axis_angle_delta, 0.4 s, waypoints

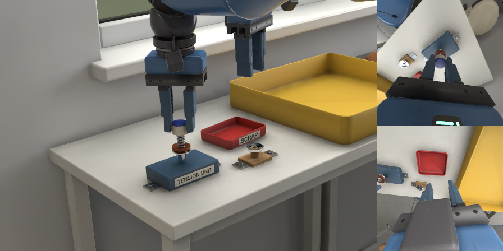R 549 -258 144, 0 0 -100, 0 -100 0, 40. L 572 -40 99, 0 0 -100, 92 39 0, 27. Base. Camera 0 780 472, 52 -78 -35, -84 -54 -5

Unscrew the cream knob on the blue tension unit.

right position: 0.0 0.0 0.0; rotation: 0.12 -0.98 -0.16 0.2
left position: 0.0 0.0 0.0; rotation: 0.00 0.00 1.00 50.4; gripper: 0.0
base: 0.0 0.0 0.0
